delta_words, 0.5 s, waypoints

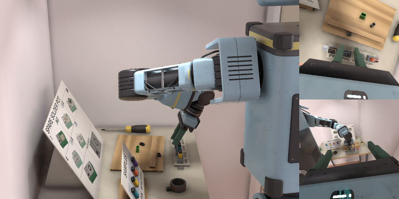R 550 604 1673, -99 10 3, 2 -7 100, 110. L 100 882 1654, -45 89 -2, -6 0 100, 31. Base. Camera 955, 0 40 92, 100 -1 0

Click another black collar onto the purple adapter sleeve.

R right 0 L left 55 down 22 near 9 ccw 7 tipright 1 close 4 B500500500
